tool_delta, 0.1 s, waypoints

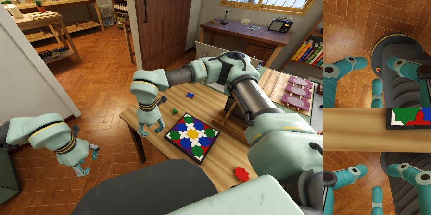R -48 466 301, 0 100 0, 33 0 -94, 37, tips 0 -26 147, 23 13 146, -23 13 146. L -293 517 178, 0 100 0, 68 0 73, 37, tips 0 26 147, 23 -13 147, -23 -13 147. Base. Head -17 47. Camera 602, 0 74 68, 100 0 0

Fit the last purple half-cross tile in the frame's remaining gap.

done
